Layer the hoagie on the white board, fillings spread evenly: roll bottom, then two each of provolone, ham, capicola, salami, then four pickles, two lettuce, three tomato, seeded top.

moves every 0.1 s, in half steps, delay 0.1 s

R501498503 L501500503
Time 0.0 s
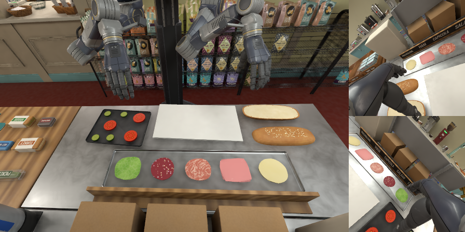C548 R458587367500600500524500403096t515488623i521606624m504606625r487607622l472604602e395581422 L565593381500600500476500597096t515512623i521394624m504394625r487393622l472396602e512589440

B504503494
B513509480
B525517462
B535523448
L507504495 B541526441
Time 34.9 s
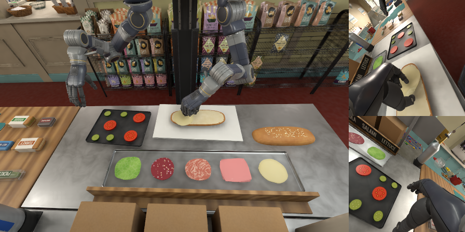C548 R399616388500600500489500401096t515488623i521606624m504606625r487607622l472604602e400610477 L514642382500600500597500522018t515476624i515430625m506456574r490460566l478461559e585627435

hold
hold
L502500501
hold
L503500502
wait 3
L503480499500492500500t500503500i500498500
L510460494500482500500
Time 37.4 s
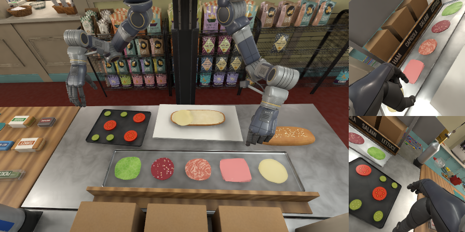C548 R399616388500600500489500401096t515488623i521606624m504606625r487607622l472604602e400610477 L572633335500600500542500591021t515479624i515428625m506456574r490460566l478461559e598615426

L579506439498470499500
L569518448500468500500
L556530459498468499500
L533536475498474499500
L516536488498480499500e496506502
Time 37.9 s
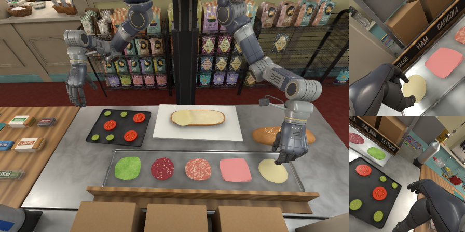C548 R399616388500600500489500401096t515488623i521606624m504606625r487607622l472604602e400610477 L589638323500600500517500599021t515479624i515428625m506456574r490460566l478461559e599611421

L505522499
L502506501498496499500
L499500502
L499500502500500500500
hold
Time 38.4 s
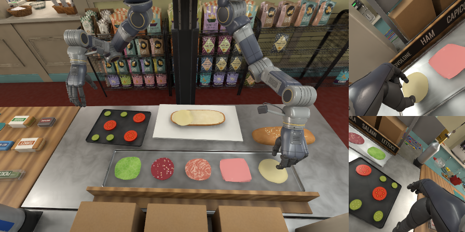C548 R399616388500600500489500401096t515488623i521606624m504606625r487607622l472604602e400610477 L590642322500600500510500600021t515479624i515428625m506456574r490460566l478461559e598612422

L501500503
L498508503
L499518502
L499528502
L499534502503500499500
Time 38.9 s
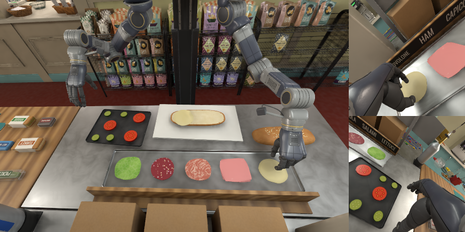C548 R399616388500600500489500401096t515488623i521606624m504606625r487607622l472604602e400610477 L589645322500600500510500600021t515479624i515428625m506456574r490460566l478461559e598612423

L499532502
L501524503
L501516503
L501512503
L501512503i499499500
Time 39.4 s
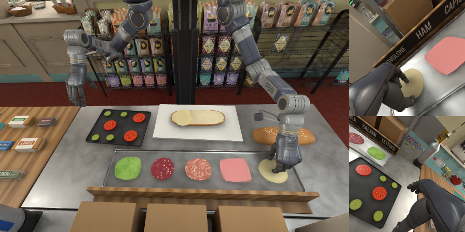C548 R399616388500600500489500401096t515488623i521606624m504606625r487607622l472604602e400610477 L589650321500600500510500600021t515479624i515429625m506456574r490460566l478461559e596614423

hold
Li499498500
hold
Lt500495500i500502501
Li500503501
Li500504500
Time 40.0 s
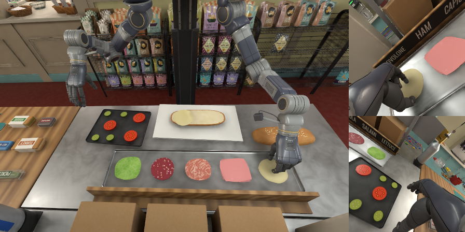C548 R399616388500600500489500401096t515488623i521606624m504606625r487607622l472604602e400610477 L589650321500600500510500600020t515478624i515430626m506456574r490460566l478461559e596614423

Lt500495500i500506500
Lt500494500
Li500506500
Lt501493499i501501499
Lt501493499
hold
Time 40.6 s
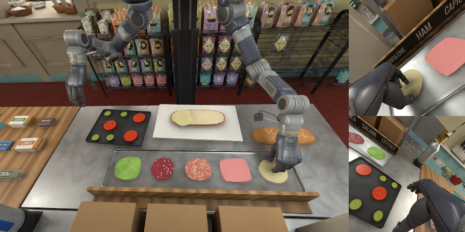C548 R399616388500600500489500401096t515488623i521606624m504606625r487607622l472604602e400610477 L589650321500600500510500600014t514473625i515431626m506456574r490460566l478461559e596614423

Li500501500
Li500504499
Lt501490497i501511498m500500497r500499498l501499498
Lt502484495i502517496r500500497
Lt502484495i502516496m500500497l501499497
Lt501490497m500500497r500500497
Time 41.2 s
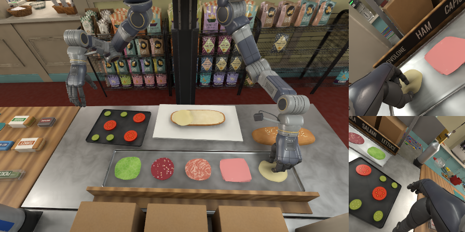C548 R399616388500600500489500401096t515488623i521606624m504606625r487607622l472604602e400610477 L589651321500600500510500600003t516464622i516436624m506456572r490460564l479460558e596614423

L500504507t500494499i501508498m500500497r500500497l500500498
L500496507t500494498m500500497l500500498
L501482505t501493498i502509497m500500497r500500497l500500498
L501464503502502501500t501492498i502510497m500500497l500499498
L498442503500514500500m500500497r500499497l500499498
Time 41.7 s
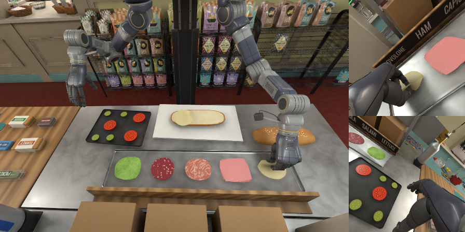C548 R399616388500600500489500401096t515488623i521606624m504606625r487607622l472604602e400610477 L589650322500600501510499600000t516459621i516441623m507456568r490460560l479460555e596614423

L494430506500526500500t500492497m500500497l500499498
L487428515500532500500t500491497i501512496m500500497r500499498l500499498
L475436523500532500500m500499498r500499498l500499498e518478492
L463446532500532500500
L456458539502532501500t500490497i502512496r500499499
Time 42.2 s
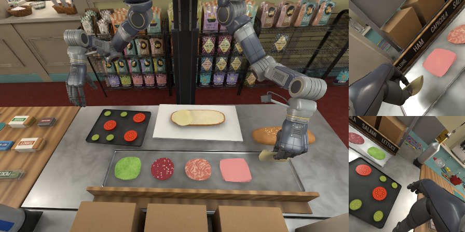C548 R399616388500600500489500401096t515488623i521606624m504606625r487607622l472604602e400610477 L586633324501600501532499595000t516458622i516442624m507456563r490459557l478458551e601608420

L454470540502532501500r500498499
L458482536499530502500t500490496i502513495
L474492524499518502500t500489496
L492498509502506501500
hold
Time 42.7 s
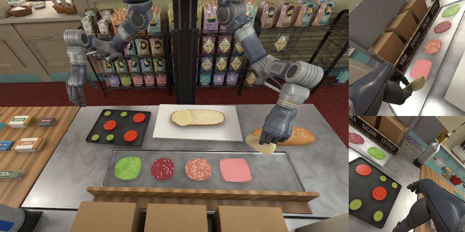C548 R399616388500600500489500401096t515488623i521606624m504606625r487607622l472604602e400610477 L575626333501600500555500583000t516458622i516441624m507455563r490457555l478458551e601609421

hold
hold
hold
L479498520500508500500t500491496i502513496
L456498539500516500500t500493497i502511496
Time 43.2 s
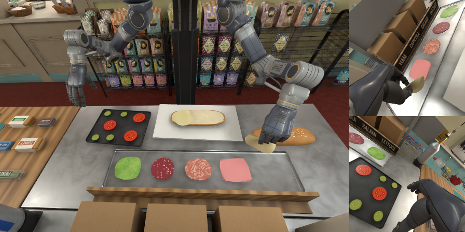C548 R399616388500600500489500401096t515488623i521606624m504606625r487607622l472604602e400610477 L575626333500600501556499583000t516458623i516441624m507455563r490457555l478458551e601608421

L438498552500524500500t500494498i502509497
L427498559499530502500
L419500564499532502500t499495499i501507498e489518515
L415500567500532500500
L415500567500532500500
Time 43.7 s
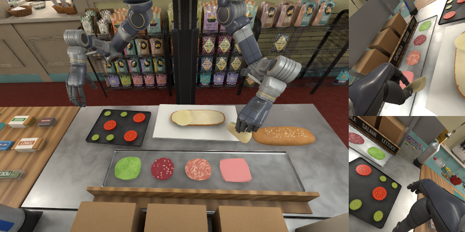C548 R399616388500600500489500401096t515488623i521606624m504606625r487607622l472604602e400610477 L558626347500600500573500568000t517459623i516441625m507455563r490457555l478458551e598614425

L414500566499532502500
L414502568502532501500
L419504569502532501500
L430504566501532503500i501507498
L443506559499530502500
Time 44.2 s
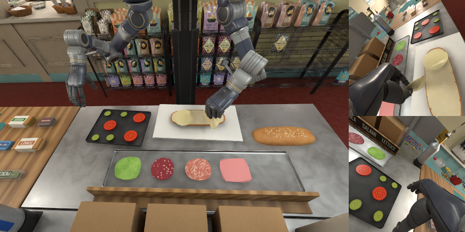C548 R399616388500600500489500401096t515488623i521606624m504606625r487607622l472604602e400610477 L532626367500600500592500540000t517459623i516441625m507455563r490457555l478458551e592619427

L465510549500526500500
L488514541502520501500e501508514
L515518530502512501500e508512526
L536520518e508516535
L542520511e508516535
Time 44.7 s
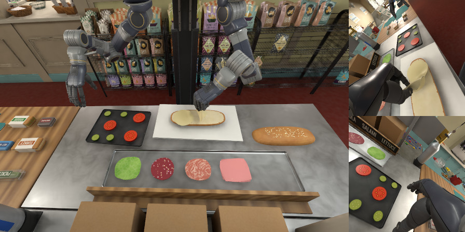C548 R399616388500600500489500401096t515488623i521606624m504606625r487607622l472604602e400610477 L527630377500600500597500523000t517459623i516441625m507455563r490457555l478458551e591622430

L543518509
L541520510500500500500
L536524509
L532526509
L527522509
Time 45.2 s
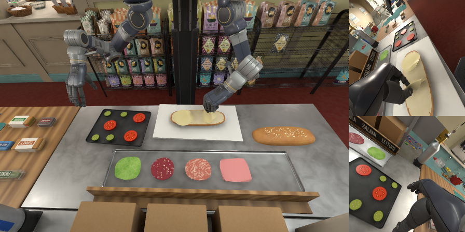C548 R399616388500600500489500401096t515488623i521606624m504606625r487607622l472604602e400610477 L537636380499600500597500523000t517459623i516441625m507455563r490457555l478458551e592626440

L522518506
L516516505
L505512503
L497508501
L491508499
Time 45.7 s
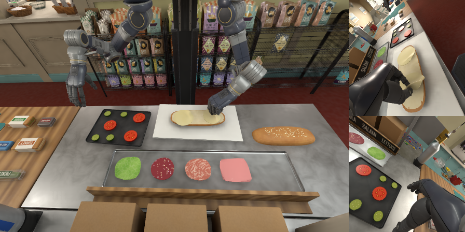C548 R399616388500600500489500401096t515488623i521606624m504606625r487607622l472604602e400610477 L542641381500600500597500523000t517459623i516441625m507455563r490457555l478458551e590628445

L491508499
hold
hold
hold
L503500502t499497499i501505498r499500501l500500501
L505500503t499505500i500499499m500502503r500502504l501502502
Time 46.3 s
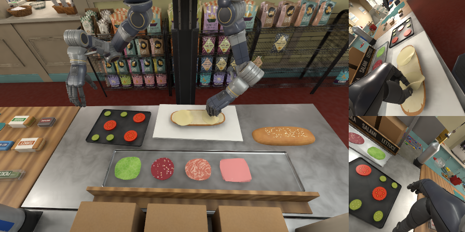C548 R399616388500600500489500401096t515488623i521606624m504606625r487607622l472604602e400610477 L541642380500600500597500523000t516459623i516441625m507455563r490457555l478458551e590628445

L508498502t498514501i499492500m500500506r500502508l501503507
L510498503t499516501i499490501m500501507r500502508l501502507
L510500503t499513501i499491501
L507500504t500506500m499500502r500501503
L507500504m499500502l500500502
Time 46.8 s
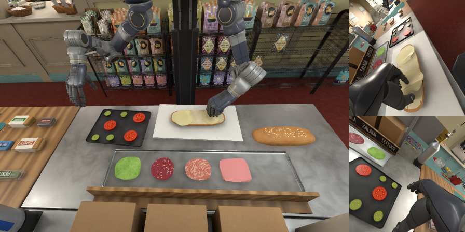C548 R399616388500600500489500401096t515488623i521606624m504606625r487607622l472604602e400610477 L543642381500600500597500523016t515475624i515431625m507457570r490459565l479461558e590629446

L508498502m500500502
Lm500500502r500500501
Lm500500502
Li500501500m500500502
L501500503
L501498503500498500500t500497500i500504500
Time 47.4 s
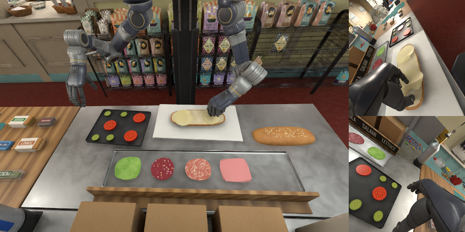C548 R399616388500600500489500401096t515488623i521606624m504606625r487607622l472604602e400610477 L543642381500600500597500523017t515476624i515430625m506457573r490460566l478461560e590629446

L502486501500490500500t500496500i500505500
L503472495500480500500i500505500
L506460482498472499500t500496500i500505500
L507458467498466499500i500505500
L508470449500462500500t500497500i501505500
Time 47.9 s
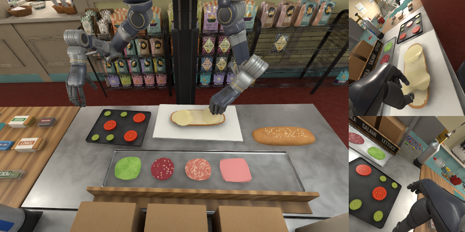C548 R399616388500600500489500401096t515488623i521606624m504606625r487607622l472604602e400610477 L544636378500600500592500539009t515471624i515436625m506457574r490460566l478461560e591628445

L512484435499462502500t500497500i501505500
L516494428499462502500t500497500i501505500e512482468
L514498427500462500500t500496500i500504500
L514500427498462499500t500496500
L514500427498462499500t500496500
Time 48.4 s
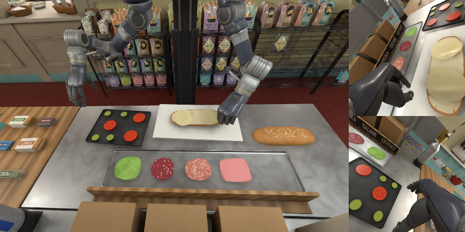C548 R399616388500600500489500401096t515488623i521606624m504606625r487607622l472604602e400610477 L548633357500600500570500572000t515466624i516444626m506457574r490460566l478461560e593622434

L513500429498462499500t500499500i500503500
L513500429498462499500t500494498i501508497m500500499r500500498l501500498
L516500428497462501500t500499500i501502499m500500501r500500499l501500499
L516500428499462502500i500497500r500500501
L513504429500462500500m500500501r500500501l500500501
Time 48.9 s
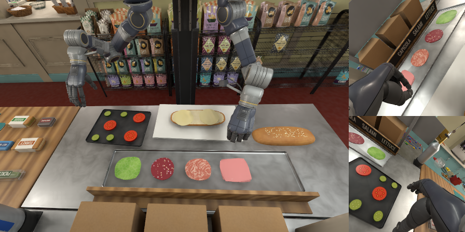C548 R399616388500600500489500401096t515488623i521606624m504606625r487607622l472604602e400610477 L551633337500600500540500592000t515462624i517447625m506457574r490460565l479461559e591617423

L512512431498462499500e487476462
L512522443498462499500e486482471
L512530456498464499500
L506534473498470499500
L503530490498476499500
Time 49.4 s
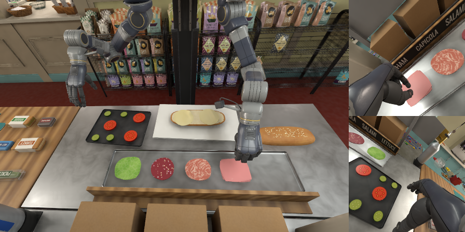C548 R399616388500600500489500401096t515488623i521606624m504606625r487607622l472604602e400610477 L554639322500600500507500600000t515463624i516444625m506457575r490460566l479461560e587613416

L501518498498486499500
hold
L501498503500500500500
hold
Lt499508500
Lt498518500
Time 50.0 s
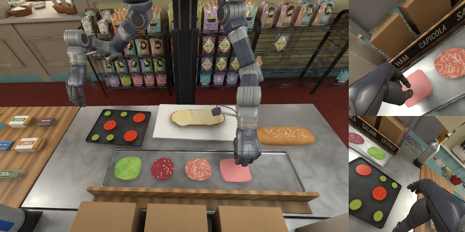C548 R399616388500600500489500401096t515488623i521606624m504606625r487607622l472604602e400610477 L554642322500600500501500600000t515463624i516444625m506457575r490460566l479461560e586614416

Lt497520501
Lt497520500
hold
hold
hold
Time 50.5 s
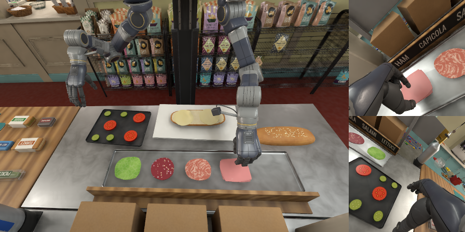C548 R399616388500600500489500401096t515488623i521606624m504606625r487607622l472604602e400610477 L554642322500600500501500600023t512488624i516444625m506457575r490460566l479461560e586614416

hold
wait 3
L502514504
L502528504
L501536503497500501500
L501534503
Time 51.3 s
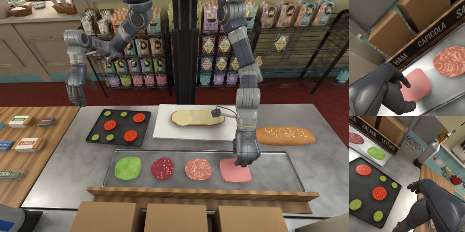C548 R399616388500600500489500401096t515488623i521606624m504606625r487607622l472604602e400610477 L554645322500600500501500600024t511490624i516444625m506457575r490460566l479461560e585615417

L502526501497500501500
L502516501
hold
hold
Lt503483500
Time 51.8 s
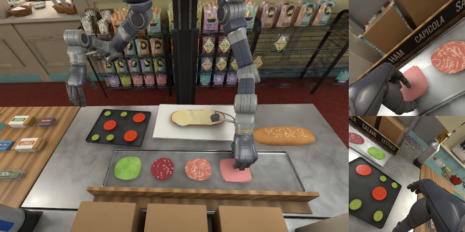C548 R399616388500600500489500401096t515488623i521606624m504606625r487607622l472604602e400610477 L554650322500600498501502600024t511490624i516444625m506457575r490460566l479461560e585618420

hold
hold
hold
hold
hold
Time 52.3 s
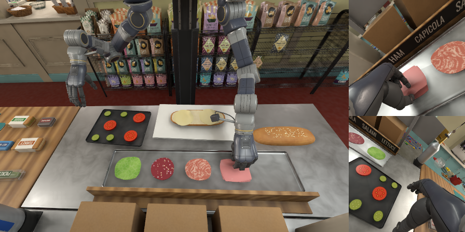C548 R399616388500600500489500401096t515488623i521606624m504606625r487607622l472604602e400610477 L554650322500600498501502600008t514474624i516444625m506457575r490460566l479461560e585618420

Lt500499500
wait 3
L502504501509500501500t501494500i500502501
L502502501514500499500t501493500i500503501
L502504501512500500500i500504500
Lt500494500i501506499
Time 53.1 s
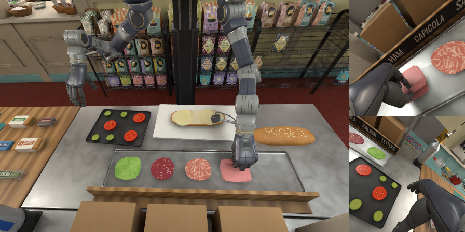C548 R399616388500600500489500401096t515488623i521606624m504606625r487607622l472604602e400610477 L554650322500600504502496600001t515467625i516447626m506457575r490460566l479461560e584615417

Lt500494500i501506498
L501504505t500494500
Lt500493500i500501500
Lt500492499
Lt500492499
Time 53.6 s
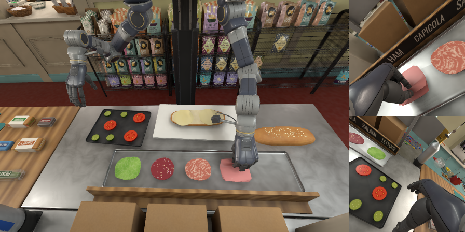C548 R399616388500600500489500401096t515488623i521606624m504606625r487607622l472604602e400610477 L554650322500600504502496600000t515463626i516447626m506457575r490460566l479461560e584615416

Lt501491497i501507498m500500499l500500499
L503500502t501487496i502512496m500500497r500500497l500500497
L503492502t501485495i502514495
L502478504m500500497r500500497l501500497
L501460503m500500497r500500497l501499498
L498442503500512500500m500500497r500500497l501499498
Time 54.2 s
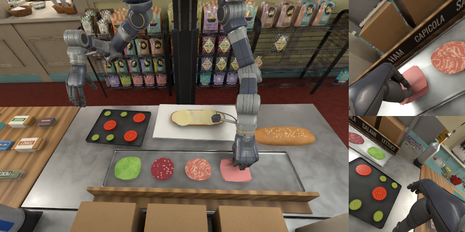C548 R399616388500600500489500401096t515488623i521606624m504606625r487607622l472604602e400610477 L554648322500600505501495600000t514462626i516448626m506457572r490460563l479461557e584615416

L494432506500526500500m500500497r500500497l500500498e519474483
L488430514500532500500m500500497r500500497l500500498e521474484
L477434524500532500500m500500497l500500498
L467446534500532500500m500500497r500499497l500499498
L457458542500532500500m500500497l500499498
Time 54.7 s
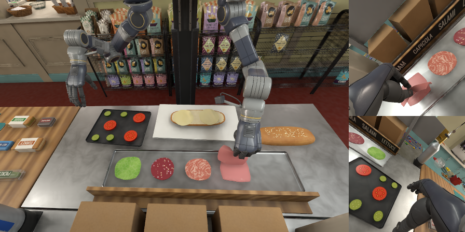C548 R399616388500600500489500401096t515488623i521606624m504606625r487607622l472604602e400610477 L551631325501600505523495597000t515462626i516448626m506456567r490460559l479460553e588609412

L456470544500532500500
L461482540502530501500m500499498r499499499l500499499
L476492525502518501500
Lm500499499r500498499
hold
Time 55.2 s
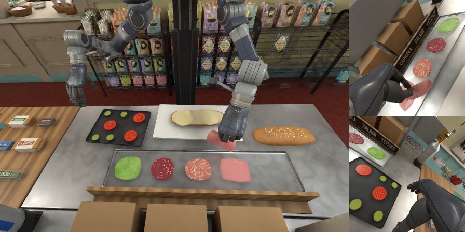C548 R399616388500600500489500401096t515488623i521606624m504606625r487607622l472604602e400610477 L541624334503600504547495588000t515462626i516448626m506456563r490459557l478458551e588609412

hold
hold
Lr499499500
L498498503500502500500
L482498520499510502500i502512496
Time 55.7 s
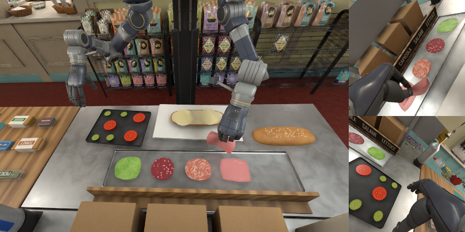C548 R399616388500600500489500401096t515488623i521606624m504606625r487607622l472604602e400610477 L540624334502600504547495588000t515462626i516448626m506455563r490457556l478458551e588609412

L462496538499520502500t501486496
L447494552499528502500
L435494560499532502500
L428496565499534502500e489506503
L424498567499536502500
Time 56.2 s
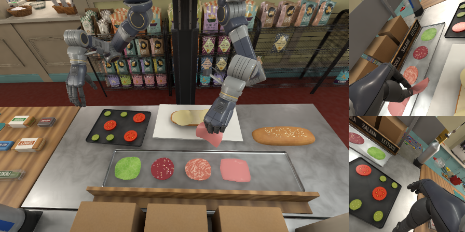C548 R399616388500600500489500401096t515488623i521606624m504606625r487607622l472604602e400610477 L529623344502600503564497577000t515462626i516448626m506455563r490457556l478458551e586612414

L424498567499536502500
L423500569499536502500
L425500570501536503500i502511496
L428502569501536503500
L438504563498536503500i502511496
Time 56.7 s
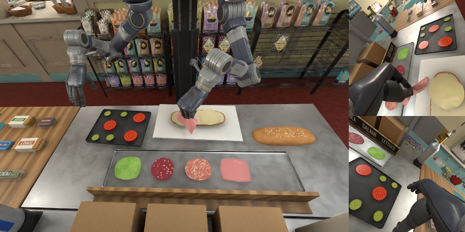C548 R399616388500600500489500401096t515488623i521606624m504606625r487607622l472604602e400610477 L508623363502600501586498551000t515462626i516448626m506455563r490457556l478458551e581614414

L452506560498534503500t501485495i502512496
L473510551499530502500t501484495
L492514542501524503500
L517516526e517514519
L538520515500504500500
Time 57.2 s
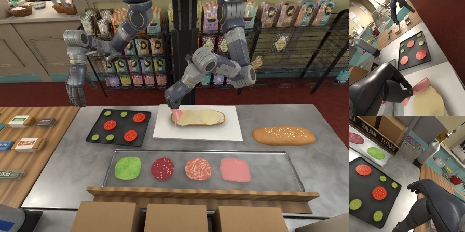C548 R399616388500600500489500401096t515488623i521606624m504606625r487607622l472604602e400610477 L497626378500600500597500522000t514462626i517449626m506455563r490457556l478458551e578617416

L544520512
L544520512
L541524510
L536530509
L533534507
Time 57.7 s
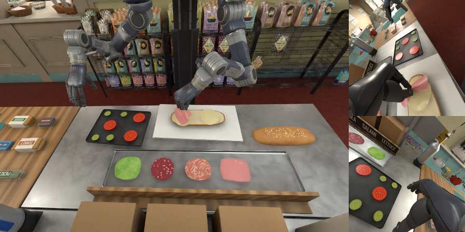C548 R399616388500600500489500401096t515488623i521606624m504606625r487607622l472604602e400610477 L508633381500600500598500522000t514462626i517449626m506455563r490457556l478458551e583623427

L528534507
L522528506
L518520506
L507514504
L497508501
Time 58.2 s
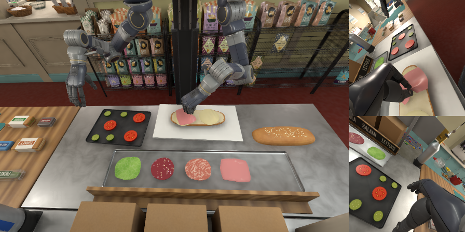C548 R399616388500600500489500401096t515488623i521606624m504606625r487607622l472604602e400610477 L513640382500600500598500522000t514462626i517449626m506455563r490457556l478458551e584627434

L491504499
L491502499
hold
hold
L502500501
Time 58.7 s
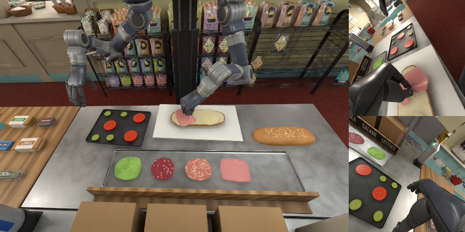C548 R399616388500600500489500401096t515488623i521606624m504606625r487607622l472604602e400610477 L512641382500600500598500522000t514462626i517449626m506455563r490457556l478458551e583627434

hold
Lt502485496
L505500503t501492497i501505498m500500502r500501502l500501501
L508498502t501504498i499492500m500501506r500501503l501503503
L508498502t500512499i498483501m500503509r500502508l501502507
L508500502t501513499i498480500m500501508r500502507
L509500505i499487499m500501504l500500504
